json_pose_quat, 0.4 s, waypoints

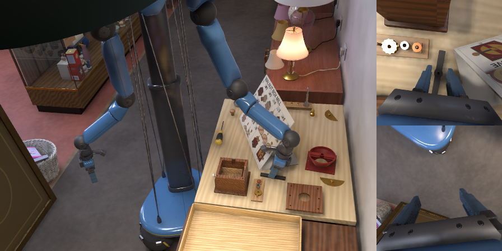R 131 -449 726, 0 0 -100, 98 22 0, 94. L 425 435 833, -13 -28 -95, -90 44 0, 36. Base. Camera 1626 31 2111, -79 3 -61, 12 99 -10
{"right": {"position": [0.131, -0.449, 0.726], "rotation": [0.001, 0.624, 0.781, -0.001], "gripper": 0.094}, "left": {"position": [0.425, 0.435, 0.833], "rotation": [0.132, 0.521, -0.839, 0.083], "gripper": 0.036}, "base": [0.000, 0.000, 0.000]}

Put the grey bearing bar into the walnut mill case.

{"right": {"position": [0.132, -0.449, 0.726]}, "left": {"position": [0.425, 0.435, 0.817], "rotation": [0.131, 0.521, -0.839, 0.083]}}
